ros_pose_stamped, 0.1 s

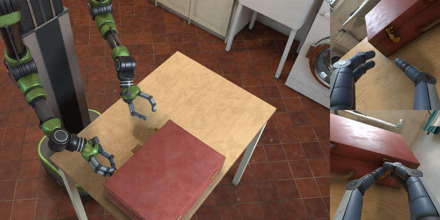R 528 -230 91, 97 1 -24, 9 -94 33, 0, tips 0 -7 144, 12 5 144, -12 14 148. L 459 69 105, 90 0 -43, -29 -75 -60, 39, tips 0 29 145, 12 -28 147, -12 -28 147. Base. Camera 1065 -647 1323, -36 50 -79, 77 63 5
right_pose: {position: {x: 0.5285, y: -0.2305, z: 0.0910}, orientation: {x: 0.774, y: 0.139, z: 0.609, w: 0.106}}
right_gripper: {position: 0.0000}
right_thumb: {thumb_x: 0.0000, thumb_y: -0.0075, thumb_z: 0.1445}
right_index: {index_x: 0.0115, index_y: 0.0046, index_z: 0.1443}
right_middle: {middle_x: -0.0115, middle_y: 0.0136, middle_z: 0.1482}
left_pose: {position: {x: 0.4586, y: 0.0689, z: 0.1047}, orientation: {x: -0.791, y: 0.299, z: -0.499, w: 0.188}}
left_gripper: {position: 0.0395}
left_thumb: {thumb_x: 0.0000, thumb_y: 0.0288, thumb_z: 0.1455}
left_index: {index_x: 0.0115, index_y: -0.0278, index_z: 0.1466}
left_middle: {middle_x: -0.0115, middle_y: -0.0278, middle_z: 0.1465}
base: {forward: 0.0000, left: 0.0000, turn_left: 0.000}

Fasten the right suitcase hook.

right_pose: {position: {x: 0.5284, y: -0.2304, z: 0.0912}, orientation: {x: 0.774, y: 0.139, z: 0.609, w: 0.106}}
right_gripper: {position: 0.0100}
right_thumb: {thumb_x: 0.0000, thumb_y: -0.0145, thumb_z: 0.1455}
right_index: {index_x: 0.0115, index_y: 0.0136, index_z: 0.1463}
right_middle: {middle_x: -0.0115, middle_y: 0.0136, middle_z: 0.1462}
left_gripper: {position: 0.0398}
left_thumb: {thumb_x: 0.0000, thumb_y: 0.0287, thumb_z: 0.1454}
left_index: {index_x: 0.0115, index_y: -0.0273, index_z: 0.1465}
left_middle: {middle_x: -0.0115, middle_y: -0.0274, middle_z: 0.1464}
